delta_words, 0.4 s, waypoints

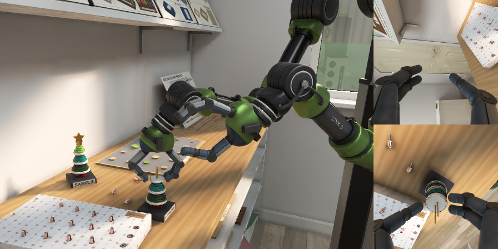R -68 369 768, 0 100 0, 96 0 26, 42, tips 0 -30 130, 12 29 130, -12 29 130. L 6 173 569, -96 13 -26, 13 99 3, 53, tips 0 35 145, 12 -35 146, -12 -35 146. Base. Camera 1265, 1 26 96, 100 -4 0

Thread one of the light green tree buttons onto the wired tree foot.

R left 1 up 36 away 3 tipaway 0i500500500m500499500 L right 0 open 1t500500500i500500500m500500500 B500500500
